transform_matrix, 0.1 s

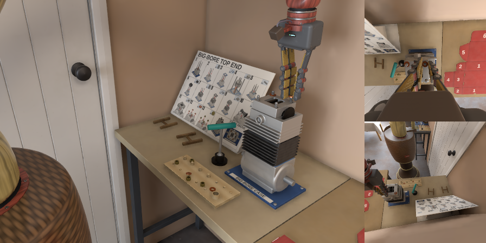R 706 -287 290, 9 -3 -100, -29 -96 0, 16. Base. Camera -58 -507 562, 71 54 -44, 61 -79 0
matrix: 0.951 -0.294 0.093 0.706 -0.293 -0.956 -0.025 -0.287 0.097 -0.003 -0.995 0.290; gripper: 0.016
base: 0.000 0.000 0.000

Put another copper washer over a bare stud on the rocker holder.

matrix: 0.951 -0.294 0.097 0.705 -0.292 -0.956 -0.031 -0.287 0.102 0.001 -0.995 0.289; gripper: 0.015
